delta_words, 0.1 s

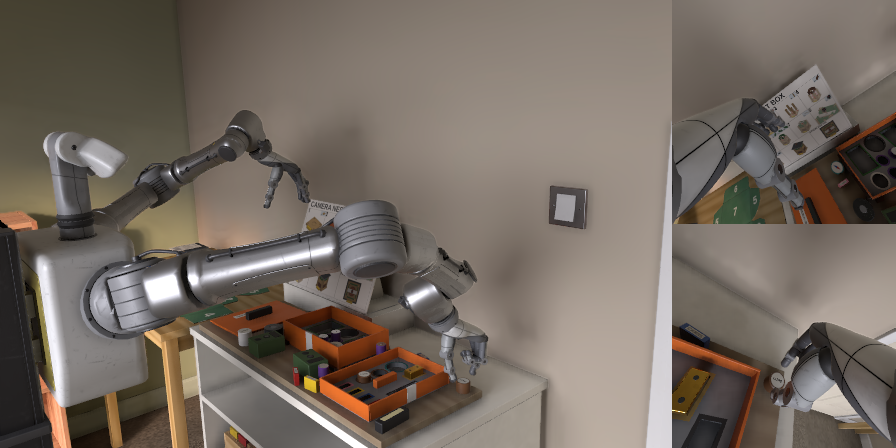R 253 600 1187, 0 100 1, 89 0 45, 23, tips 14 23 134, 17 78 135, 6 47 80, -11 44 71. L -145 276 1596, 0 100 0, -79 0 -61, 104, tips 9 10 133, 25 -112 135, 6 -113 135, -11 -113 131. Base. Camera 665, -1 21 98, 100 4 0

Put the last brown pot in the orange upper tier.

R down 11 tipnear 1 open 1t500500500i500500500m500500500r500500500 L right 0 tipaway 0 B500500500
